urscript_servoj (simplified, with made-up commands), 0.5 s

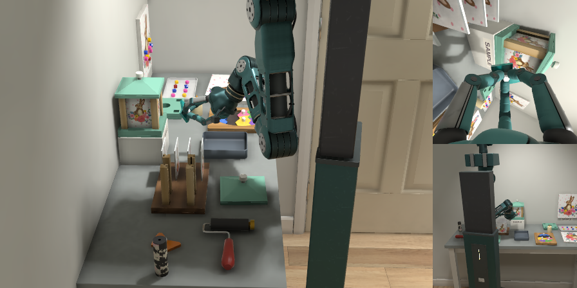R joints 61 -20 143 31 -112 -28, 339 -136 177, 91 -12 -41, 34 -35 87, 9, tips 0 -10 152, 12 7 152, -12 7 152. Torso joints 767. Base. Camera -138 1463 974, 21 -85 -48, -97 -23 -1
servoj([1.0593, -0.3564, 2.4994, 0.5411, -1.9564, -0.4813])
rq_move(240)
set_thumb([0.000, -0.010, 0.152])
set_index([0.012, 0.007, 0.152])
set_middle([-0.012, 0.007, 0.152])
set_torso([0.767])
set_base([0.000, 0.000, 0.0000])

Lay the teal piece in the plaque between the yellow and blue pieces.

servoj([1.1323, -0.3003, 2.3840, 0.6596, -1.8105, 0.4911])
rq_move(255)
set_thumb([0.000, 0.001, 0.145])
set_index([-0.002, -0.001, 0.143])
set_middle([0.004, -0.001, 0.143])
set_base([0.000, 0.000, -0.0004])
